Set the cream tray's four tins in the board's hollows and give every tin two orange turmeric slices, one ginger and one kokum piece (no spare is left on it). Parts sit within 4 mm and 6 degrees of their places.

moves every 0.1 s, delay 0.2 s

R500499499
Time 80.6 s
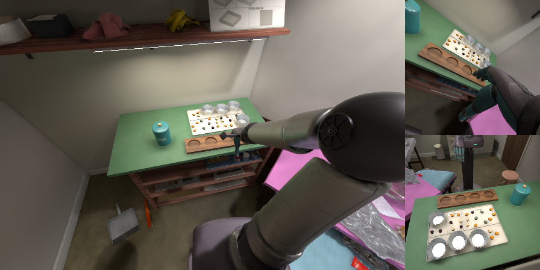C548 R541648366500600500495500600096t515488623i521606624m504606625r487607622l472604602e549533277

hold
Ri501500500r500489501l500498501
R501500499i502500500m501500500r500458494l502476507
Ri502500500m502500500r502437467l506446496
Rm502500500r503451448l507440468
Rl505463455
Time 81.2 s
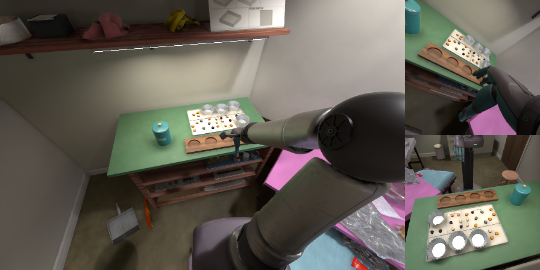C548 R541648366500600500495500600096t515488623i523605624m505606625r487575619l473588608e549533277

Rl501490466
hold
Rr500500498l500502495
Rr500501496l501501497 B504499500
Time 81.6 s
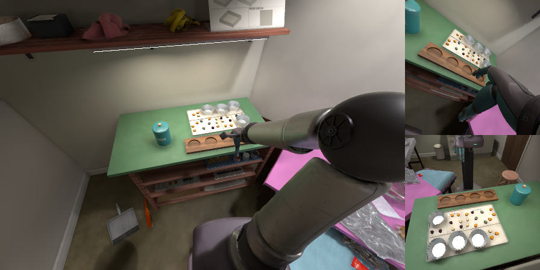C548 R541648366500600500495500600096t515488623i523606624m506606625r490539571l479538564e549533277

Rr500501496 B514498500
Rr500500498l500500499 B527496500
Rr500500499 B540495499
B550493499
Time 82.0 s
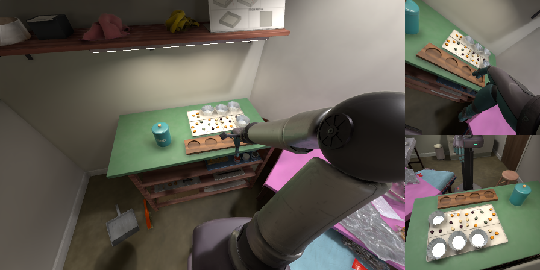C548 R541648366500600500495500600096t515488623i523606624m506606625r490540567l479539560e549533277

B556492499
B559492500
B559492500
B555492499
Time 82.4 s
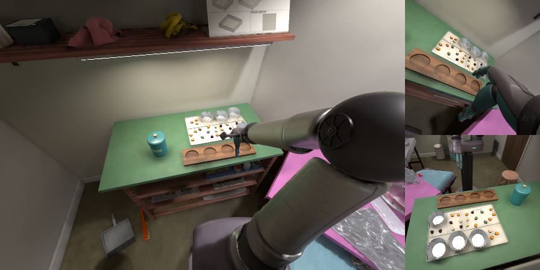C548 R541648366500600500495500600096t515488623i523606624m506606625r490540566l479539560e549533274

B547493499
B538495500
B526497500
B513498500
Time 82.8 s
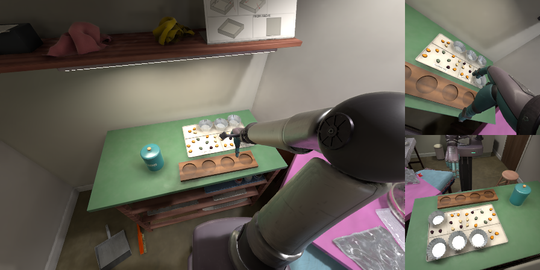C548 R541648365500600500495500600096t515488623i523606624m506606625r490540566l479539560e549533274

hold
hold
hold
hold
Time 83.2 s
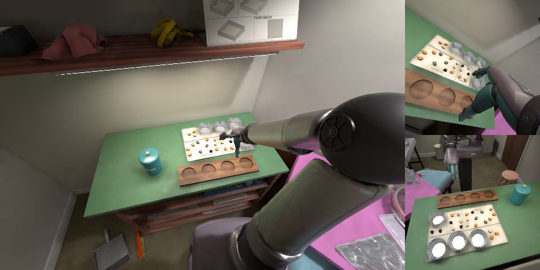C548 R541648365500600500495500600096t515488623i523606624m506606625r490540566l479539560e549533277

hold
hold
hold
R502500501499499500500t500501500i500499500m500499500
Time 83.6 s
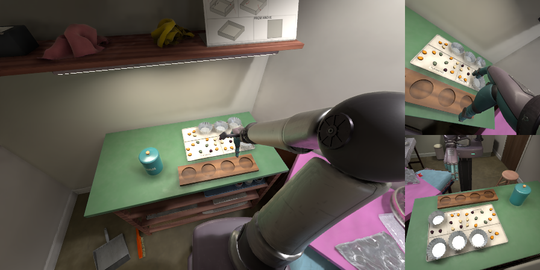C548 R541648366500600500495500600096t515488623i523606624m506606625r490540566l479539560e549533277

R513500512494493497500t500512501i500485501m500488500
R526501524488486496500
R539502535487479499500t500513501i501488500m500488500
R547502541489475505500t500511500i501489500m500488500
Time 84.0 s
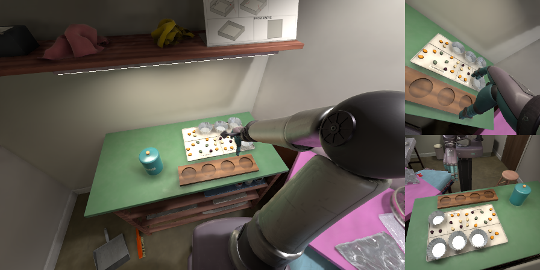C548 R542648367501600498493502600095t515491624i523600625m506603625r490540566l479539560e551533279

R553501544498474511500t500512500i500488500m500488500
R556500544508476517500t500512500i500488500m500488500
R556500541519481519500t500511500i500488500m500488500
R554501537528488518500t500510500i500488500m500488500
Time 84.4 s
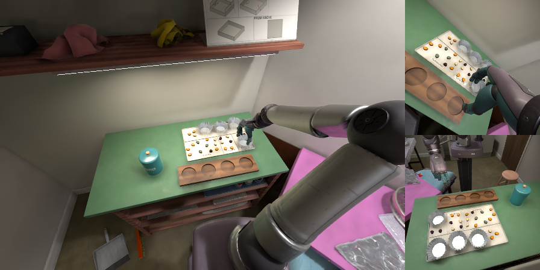C548 R557649381499599486464513593057t515510624i524580625m506584625r490540566l479539560e575544289

R549501532533495514500t500509500i500489500m500488500
R543501528534500510500t500510500i500494500m500495500
R534501523531504506500t500508500i500497500m500494500
R526501517526505504500t500504500
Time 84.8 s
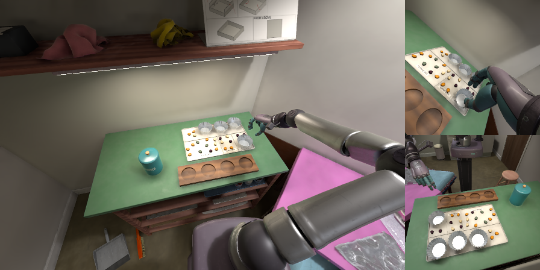C548 R572650394481597513452479585030t515522625i524566626m506569626r490540566l479539560e605568286

R516500511517505502500t500501499i500498499m500498499
R508500505510503501500t500502500i500499500m500499500
Ri500501500
Rt500501500i500501500
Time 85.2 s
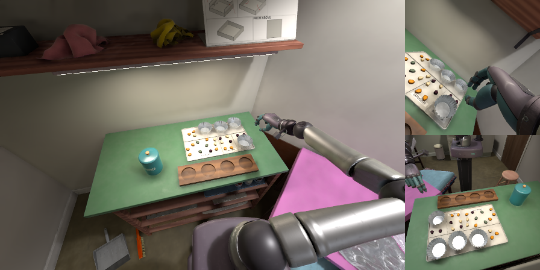C548 R580650401477589539458455579021t515528624i524563625m506565625r490540566l479539560e618589278

hold
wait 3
R498499498
R498498497
hold
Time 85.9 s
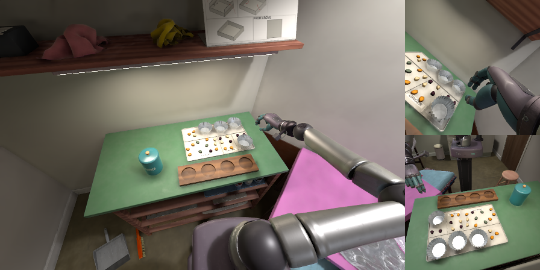C548 R581650402478588542458453578020t515529624i524564625m506564626r490540566l479539560e620592277

hold
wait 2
R499502499
R499507499e500508500
R499515499e500515500
